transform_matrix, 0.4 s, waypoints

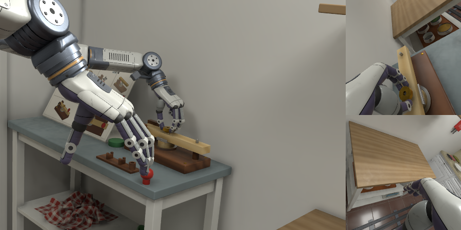R 489 -282 1161, 0 0 -100, 100 0 0, 96, tips 15 -12 123, 21 106 124, 4 106 125, -13 107 122, -28 104 102. L 598 574 981, -1 0 -100, -84 54 0, 24, tips 15 -27 124, 24 -67 125, 6 -67 124, -10 -43 56, -22 -42 51. Base. Camera 562 -963 1409, 3 97 -24, 100 -1 8
right matrix: 0.000 1.000 0.000 0.489 1.000 0.000 0.001 -0.282 0.001 0.000 -1.000 1.161; gripper: 0.096; thumb: 0.015 -0.012 0.123; index: 0.021 0.106 0.124; middle: 0.004 0.106 0.125; ring: -0.013 0.107 0.122; little: -0.028 0.104 0.102
left matrix: -0.545 -0.839 -0.006 0.598 -0.839 0.545 -0.003 0.574 0.005 0.004 -1.000 0.981; gripper: 0.024; thumb: 0.015 -0.027 0.124; index: 0.024 -0.067 0.125; middle: 0.006 -0.067 0.124; ring: -0.010 -0.043 0.056; little: -0.022 -0.042 0.051
base: 0.000 0.000 0.000

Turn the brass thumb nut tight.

right matrix: 0.001 1.000 0.000 0.488 1.000 -0.001 0.000 -0.282 0.000 0.000 -1.000 1.161
left matrix: -0.014 -1.000 -0.004 0.599 -1.000 0.014 0.004 0.574 -0.004 0.004 -1.000 0.983; gripper: 0.032; thumb: 0.016 -0.023 0.124; index: 0.024 -0.071 0.125; middle: 0.006 -0.070 0.124; ring: -0.011 -0.043 0.055; little: -0.021 -0.042 0.051
